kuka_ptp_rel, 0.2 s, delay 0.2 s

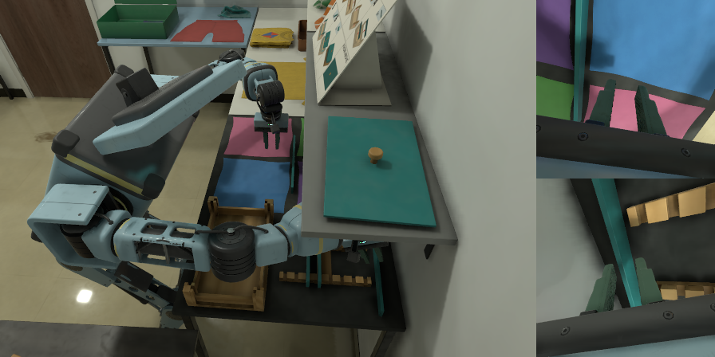R joints 127 9 -103 51 84 -64 -45, 748 -100 49, 40 1 -91, -91 0 -40, 26. L joints 123 66 -81 127 -85 98 -26, 416 293 99, 0 1 -100, -100 -5 0, 26. Torso joints 309. Base. Camera 563 -700 910, -12 71 -70, 99 14 -3

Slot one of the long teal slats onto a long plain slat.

R: PTP_REL {A1 -0.43, A2 -0.41, A3 0.06, A4 -0.89, A5 -0.06, A6 0.25, A7 -0.41}
